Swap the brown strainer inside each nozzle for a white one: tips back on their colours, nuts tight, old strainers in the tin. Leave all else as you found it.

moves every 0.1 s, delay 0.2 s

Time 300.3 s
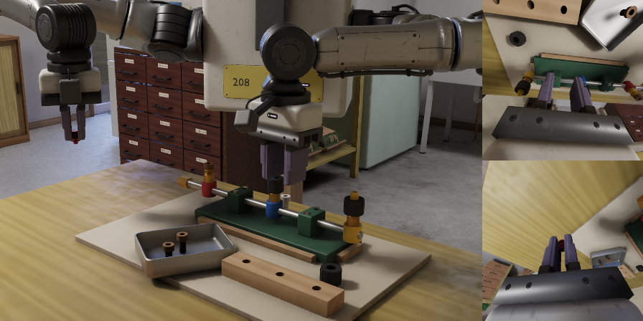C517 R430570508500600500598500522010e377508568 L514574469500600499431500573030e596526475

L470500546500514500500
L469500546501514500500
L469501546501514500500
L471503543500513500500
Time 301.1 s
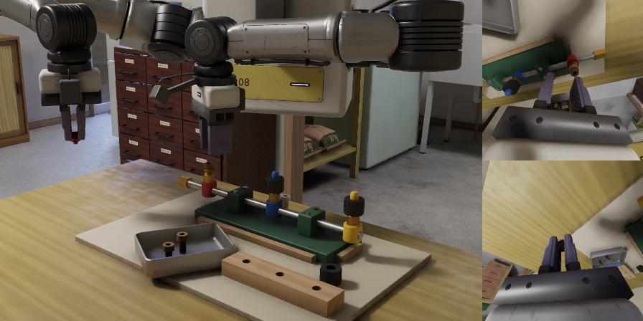C517 R430570508500600500598500522010e377508568 L488575507500600500466501594030e563524474

hold
hold
hold
hold
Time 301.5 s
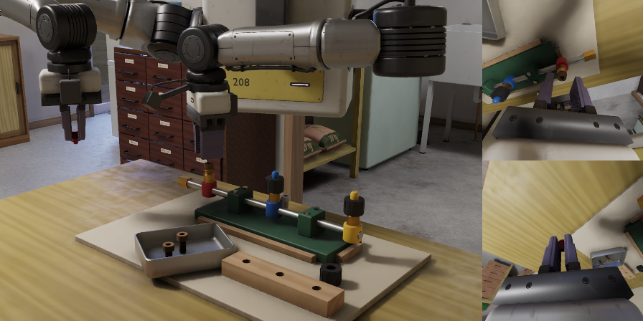C517 R430570508500600500598500522010e377508568 L486578510501600499469501595030e559526475

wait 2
L500505499
L500510499
L500513499
L500512499
L500507500
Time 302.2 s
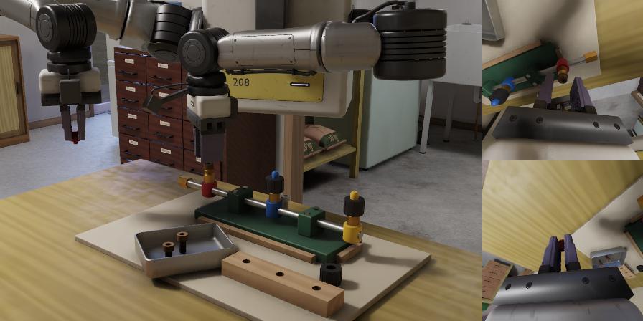C517 R430570508500600500598500522010e377508568 L486580510501600500469500595030e560527474

hold
hold
L500500500500501500483
hold
hold
